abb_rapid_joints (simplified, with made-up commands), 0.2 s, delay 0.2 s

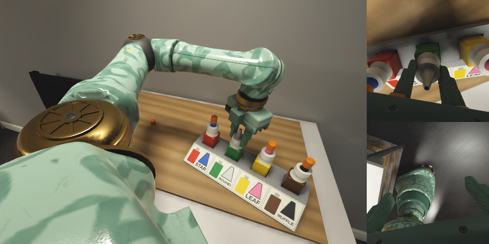R joints 144 70 -113 123 -109 122 -158, 366 -319 267, 0 1 -100, -22 -98 -1, 110. L joints 95 68 -87 120 125 -111 90, 413 312 123, 0 1 -100, 3 -100 -1, 33. Torso joints 314. Base. Head 63 42. Camera 113 74 496, 33 66 -67, 89 -45 0
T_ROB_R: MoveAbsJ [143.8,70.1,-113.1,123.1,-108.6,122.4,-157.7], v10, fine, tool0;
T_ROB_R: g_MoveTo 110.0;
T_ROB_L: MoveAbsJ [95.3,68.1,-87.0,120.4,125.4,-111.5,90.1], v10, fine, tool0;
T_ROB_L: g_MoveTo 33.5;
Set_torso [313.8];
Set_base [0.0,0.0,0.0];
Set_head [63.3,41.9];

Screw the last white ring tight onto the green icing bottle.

T_ROB_L: MoveAbsJ [92.5,68.4,-83.9,120.8,125.2,-112.6,67.8], v80, fine, tool0;
T_ROB_L: g_MoveTo 26.4;
